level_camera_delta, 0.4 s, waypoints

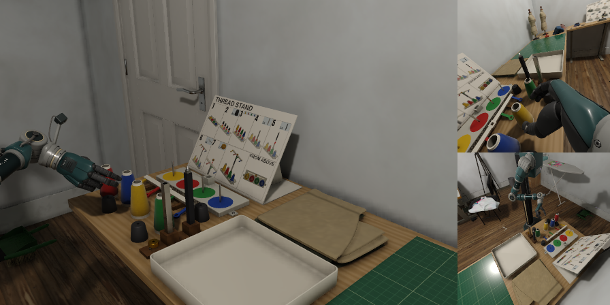R -347 461 1045, 60 61 51, 66 -1 -76, 53, tips 15 13 124, 24 81 125, 6 81 125, -10 40 66, -21 39 60. Base. Camera 1384, -1 35 94, 100 2 0

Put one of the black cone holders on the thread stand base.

R468515460501501499501t500500500i500500500m500500500r500500500l500500500 B500500500
